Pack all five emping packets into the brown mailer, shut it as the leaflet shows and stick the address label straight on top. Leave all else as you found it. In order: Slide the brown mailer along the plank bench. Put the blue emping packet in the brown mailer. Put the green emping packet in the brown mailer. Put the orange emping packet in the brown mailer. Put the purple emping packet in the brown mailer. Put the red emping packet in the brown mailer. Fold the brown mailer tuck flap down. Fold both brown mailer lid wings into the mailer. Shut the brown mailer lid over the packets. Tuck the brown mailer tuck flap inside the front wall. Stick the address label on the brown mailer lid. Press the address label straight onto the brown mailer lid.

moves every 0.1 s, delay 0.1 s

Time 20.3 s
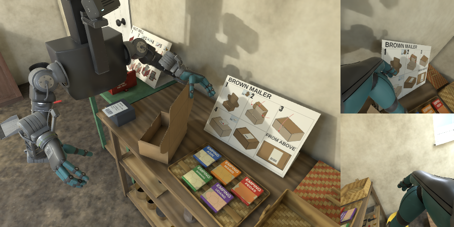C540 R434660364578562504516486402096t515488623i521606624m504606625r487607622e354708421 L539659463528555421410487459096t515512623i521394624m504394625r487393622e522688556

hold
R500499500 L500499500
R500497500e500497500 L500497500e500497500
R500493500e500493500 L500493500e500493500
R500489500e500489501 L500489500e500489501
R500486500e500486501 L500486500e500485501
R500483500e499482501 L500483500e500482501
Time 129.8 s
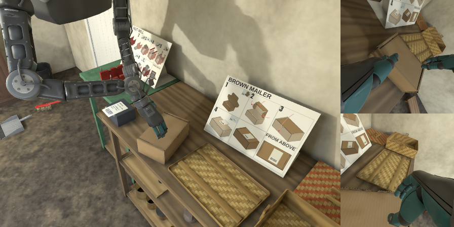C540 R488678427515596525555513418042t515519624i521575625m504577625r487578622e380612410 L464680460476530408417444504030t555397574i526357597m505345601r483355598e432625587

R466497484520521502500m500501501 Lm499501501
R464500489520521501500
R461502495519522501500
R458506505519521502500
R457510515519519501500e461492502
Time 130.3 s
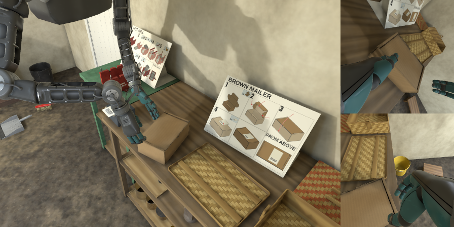C540 R469676421528582550519546413045t515517624i521577625m504577626r487578622e362608407 L464681459476530408417444504030t555397574i526357597m504347602r483355598e432625587

R457513524517518501500e462492505
R458515530514516501500e465493509
R460516533513514501500
R460517534513514501500
R460516533513514501500
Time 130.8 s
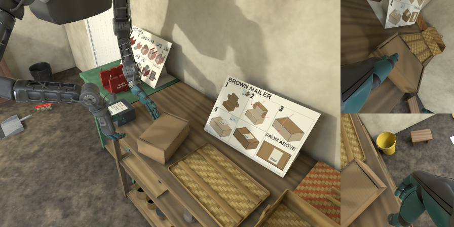C540 R447682435545566560492570429045t515517624i521577625m504577626r487578622e342605411 L464681460476530408417444504030t555397574i526357597m504347602r483355598e432625587

R460516534513514501500
R460517534513514501500
R460517535513514501500e474491516
R461516534513513500500
R461516533513513500500
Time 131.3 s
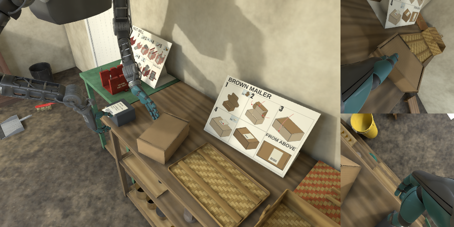C540 R427690453560553560475584452045t515517624i521577625m504577626r487578622e326601420 L464681460476530408417444504030t555397574i526357597m504347602r483355598e432625587

R465514530511512501500
R472511524509510501500
R483507514505506500500
R493503506502502500500
hold
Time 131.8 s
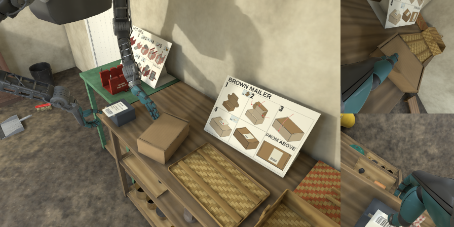C540 R411696467571542556467591473045t515517624i521577625m504577626r487578622e317597429 L464681460476530408417444504030t555397574i526357597m504347602r483355598e432625587

hold
hold
R504499505t500505500i500496500m500494499r500495500
R509498510
R514498515i500496500r500495500e505511510
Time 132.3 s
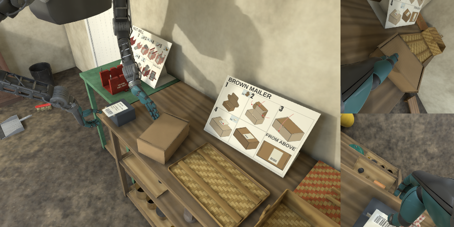C540 R412696468571542556467591473043t515518624i521576625m504576626r487577622e317598430 L464681459476530408417444504030t555397574i526357597m504347602r483355598e431625587

R516499516t500503500i500496500m500496500r500494500
R515499513t500503500i500496500m500496500r500494500
R511500510i500496500m500496500r500494500
R506500505t500503500i500496500m500496500r500494500
R503500502t500503500i500496500m500496500r500494500
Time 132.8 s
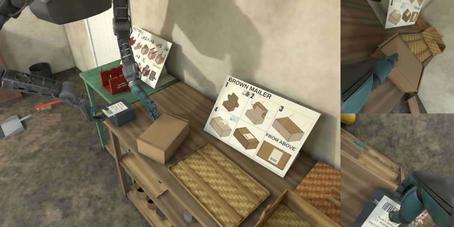C540 R419695475571542556467591474030t515524624i521569625m504568625r487568622e320603436 L464681460476530408417444504030t555397574i526357597m504347602r483355598e431625587

Rt500503500i500496500m500496500r500494500
Rt500503500i500496500m500496500r500494500
Rt500504500i500496500m500496500r500494500
Ri500496500m500496500r500494500
Rt500504500i500496500m500496500r500494500
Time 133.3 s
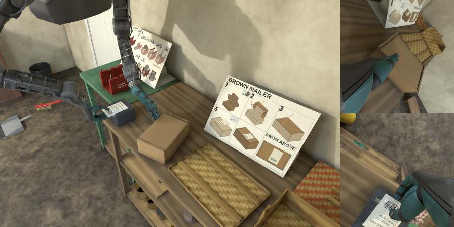C540 R420695476571542556467591473019t515528624i521563625m504562625r487559622e320604437 L464681460476530408417444504030t555397574i526357597m504347602r483355598e431625587

Rt500504500i500496500m500496500r500494500
Rt499504500i500496500m500496500
Rt499504500i500496500m500496500
Rt500504500i500495500m500496500
Rt500504500i500495500m500496500
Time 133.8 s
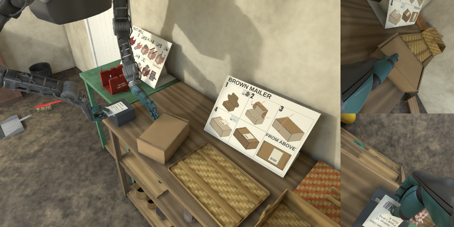C540 R420695475571542556467591473008t515534624i521557625m504556625r487551622e320604437 L464681460476530408417444504030t555397574i526357597m504347602r483355598e431625587

Rt500504500i500495500m500496500
Rt500504500
Rt500505500
R500500500t500504499i500498499r500496500
Rt501508497i499495498m500498499
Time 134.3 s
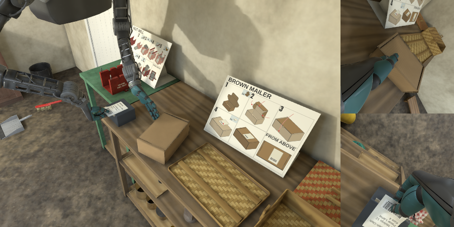C540 R419695475571542556467591473000t515537625i521552626m504552625r487551622e320604437 L464681459476530408417444504030t555397574i526357597m504347602r483355598e431625587

Rt501512495i499492497m500496498
hold
Rt501512496i500492497m501496498
hold
Ri499493497
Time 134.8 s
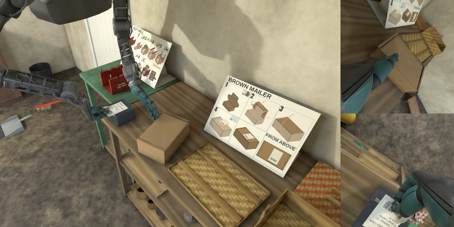C540 R420695475571542556467591474000t515539624i521550625m504551625r487547622e320604436 L464681460476530408417444504030t555397574i526357597m504347602r483355598e431625587

hold
hold
hold
R499501500
hold
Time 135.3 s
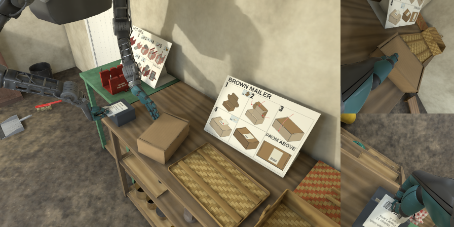C540 R420695475571542556467591474000t515539624i521550625m505551625r487547622e320604437 L464681460476530408417444504030t555397574i526357597m504347602r483355598e431625587

hold
hold
R497490499 L500498502500499501500
R496479498 L500497504500498502500
R494466496 L499495505501497502500
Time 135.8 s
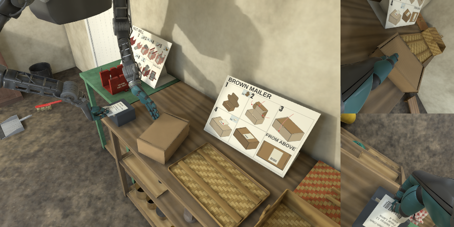C540 R420694475571542556467591474000t515539624i521550625m505551625r487547622e319603436 L464680460476530408417444503030t555397574i526357597m504347602r483355598e431625587

R496457496500499500500e489479482 L499494506502497502500
R505459496501493500500e500484473 L501492507502496503500
R514467494501487500500e512493468 L501491508502496504500
R520479494500483499500e522503470 L501490509501495504500
R523490494500481499500 L501491510501495504500
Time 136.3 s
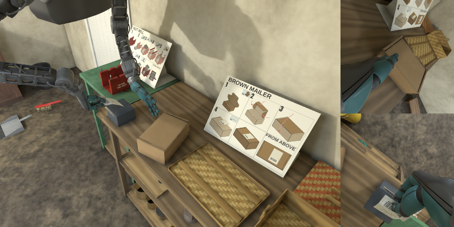C540 R419676473567543561468590472000t515539624i521550625m505551625r487547622e318596426 L464677463480531407420440497030t555397574i526357597m504347602r483355598e428623590

R528497494501477500500 L500491510502495504500
R534499493501474500500 L501490508502496504500
R537500493500471500500 L501490508502496504500e495496506
R538500493500470500500 L500490510502495504500e495496506
R539500493500469499500 L500490510502495504500e493496505
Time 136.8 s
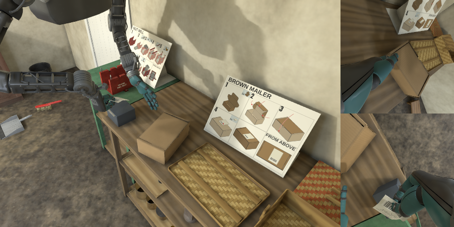C540 R434673470533542585485591461000t515539624i521550625m505551625r487547622e338605415 L465672468486533407426434488030t555397574i526357597m504347602r483355598e424621593

R539499493501469499500 L501491509502495504500e492496504
R539499494500469500500 L501491508502496504500
R539499495500469500500 L500490508502496504500
R539500496500469499500 L500490509502495504500
R539500495500470499500 L500490509501495504500
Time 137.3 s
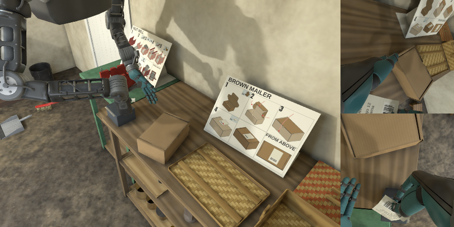C540 R453673467482540590509591461000t515539624i521550625m505551625r487547622e371614413 L465667473492536407432430478030t555397574i526357597m504347602r483355598e420619596

R539500496500470500500 L501491509501495503500
R539500497500469499500 L501491509502496503500
R537500497500469499500 L500491507502496504500
R535500497500471499500 L500493506501497503500
R529500498499476499500 L500495505501498502500
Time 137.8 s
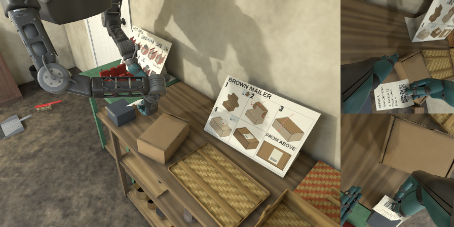C540 R472673464437540566530592473000t515539624i521550625m505551625r487547622e407610420 L466662478498539408439426470030t555397574i526357597m504347602r483355598e415616597

R521500499499482499500 L500497504501498502500
R511501499499490500500
R504501500500497500500
R500500500 L500500500
hold
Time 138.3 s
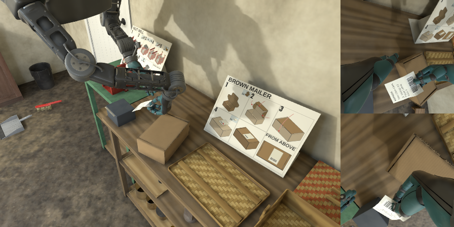C540 R481673462421540546536591482000t515539624i521550625m505551625r487547622e424603428 L466660479499540408442425468030t555397574i526357597m504347602r483355598e413615597

B501499500
B509497500
B523494500
B538490500
B549487500
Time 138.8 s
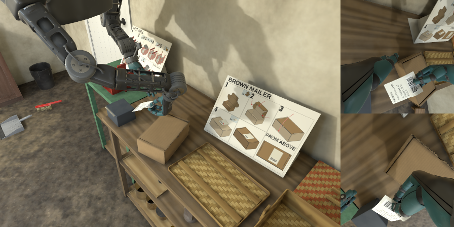C540 R483673460421540547536591482000t515539624i521550625m505551625r487547622e427604425 L468660477499540408442425468030t555397574i526357597m504347602r483355598e416615594

B553485500
B550485500
B542488500
B529493500
B513497500
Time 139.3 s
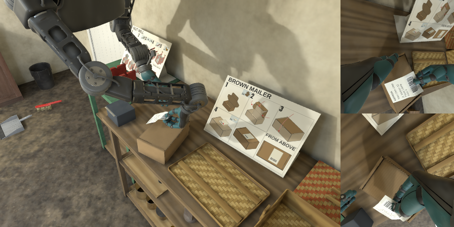C540 R501673438422541547536591482000t515539624i521550625m505551625r487547622e444603404 L486660456499540408442425468030t555397574i526357597m504347602r483355598e433616574

hold
hold
Ri500494498
hold
hold
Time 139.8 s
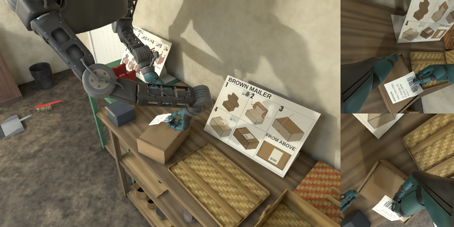C540 R503673437421540547536591482000t515540624i521550625m505551625r487547622e446604402 L488660454499540408442425468030t555397574i526357597m504347602r483355598e436615571

hold
R501509499500503500500 L498500495500501500500e505503499
R502518499499505500500 L495501490500503500500e511506498
R502520500499504500500 L492502485500504500500e517509496
R502517500498503497500 L490502480500506500500e516509491
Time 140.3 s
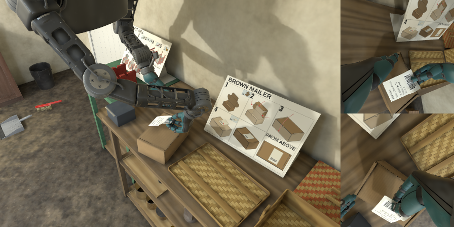C540 R503676436423541550536591480000t515540624i521550625m505551625r487547622e447604403 L487660451497540408441425469030t555397574i526357597m504347602r483355598e438617571

R501514499494502492500 L488502475500507500500e516511487
R499510499491500486500 L486504473500507500500e523512487
R499508500490500483500 L489509478500506500500e521511488
R499507500489500482500 L492512483500505500500e512507489
R499507500491500485500 L494512489500504500500
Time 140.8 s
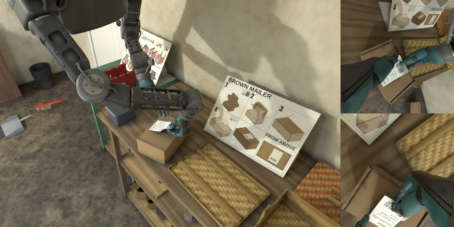C540 R504684436433559546550581470000t515540624i521550625m505551625r487547622e439607400 L481663440487540409438425476030t555397574i526357597m504347602r483355598e448622564

R499506501493500488500 L497511494
R500503501496500493500 L500514498
L500516499
L501511500
hold
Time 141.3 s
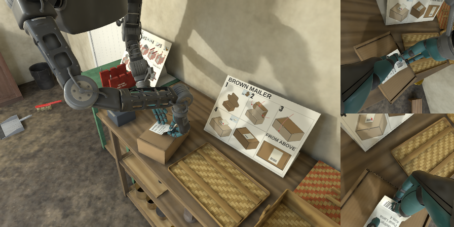C540 R504687436445574538564567461000t515540624i521550625m505551625r487547622e432610395 L479669436484540410437425478030t555397574i526357597m504347602r485356598e449624561

hold
Lr495499498
hold
Lr494498497
R501499500 Lr493497497
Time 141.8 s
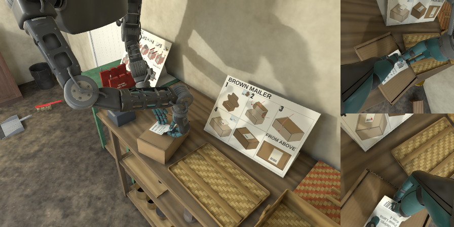C540 R504687436445574538563567462000t515540624i521551625m505551625r487547622e432610395 L479670436485541410437426476030t555397574i526357597m504347602r487357600e448624561

R501499501 Lr493498497
Lr492497496
Lr491497495
hold
Lr491496495
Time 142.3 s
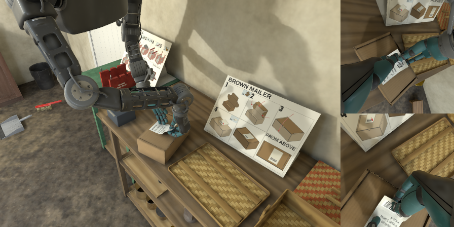C540 R504686436445574538564567462000t515540624i521551625m505551625r487547622e432610396 L479670436485541410437426477030t555397574i526357597m504347602r485357599e448624561

L499500501r491496496
L499492501r490497496
L494490495499502502500e505502499
L484493481499506501500r499500500e507505488
Rt502512496 L483502477499507500500r506501502
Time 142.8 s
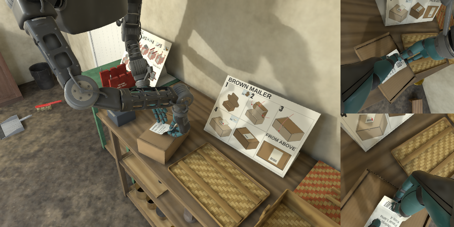C540 R504687436445574538563567462000t515540624i521551625m505551625r487547622e432610396 L478668435483541410437425478030t555397574i526357597m504347602r475354595e449624561

L490513487r507502503
L498515498
hold
hold
L500505500r496499499
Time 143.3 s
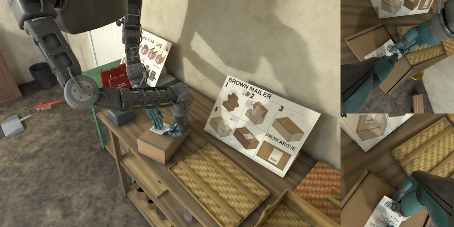C540 R504686436445574538564567462000t515540624i521551625m505551625r487547622e432610396 L473670429478541411435426482030t555397574i526357597m504347602r487356598e449625556

Lr495499499
R499500500t501506498i500497499m500498499 L500505500498501502500
R498500501499500499500t500499500i500499500m500499500 Lr494498498
R497500501499500498500t500498500i500502500m500502500r500502500
R497501502499500498500t500496500i500505500m500504500r500505500 Lr493497497
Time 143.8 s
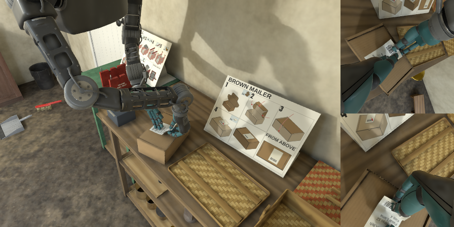C540 R504686436445574538564567462000t515539624i522551626m505551625r487547622e432610395 L473670429479542412435426481030t555397574i526357597m504347602r487357599e449625555

R497501502499500498500t500491500i501513500m500511501r500512501 Lr492497496
R496501502498500498500t500491499i501517499m500510500r500514500 Lr491497496
Rt500495500i500517498r500512500
Rt500500501i499511497r500506499 Lr490497496
Rt500502501i499506499 Lr489497496
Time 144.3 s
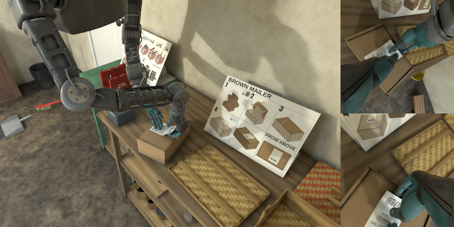C540 R502687437448577536566563460019t515529624i522564624m505563626r487561622e430611395 L473670429478542412435426481030t555397574i526357597m504347602r487356599e449626555

Ri500497501m499500500 L500505502r489497496
Ri500494502 Lr488497495
R500500500500500499500t500496500i500498502m499505500r500504500 Lr488500498
R499501500499500497500m500505499 Lr488501499
R498502501498500496500i500502500m500505499 Lr488497494
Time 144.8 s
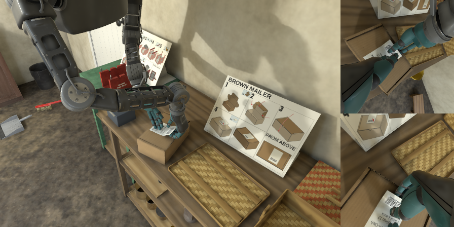C540 R503687437448578536566563460019t515530625i521565625m504564626r487564622e430611394 L473670429478541412435426482030t555397574i526357597m504347602r484356599e450626555

R498501501497500496500
R499501501498500497500m500504500 Lr487496492
Lr488496492
Rm500503501 Lr487496492
Lr487497491
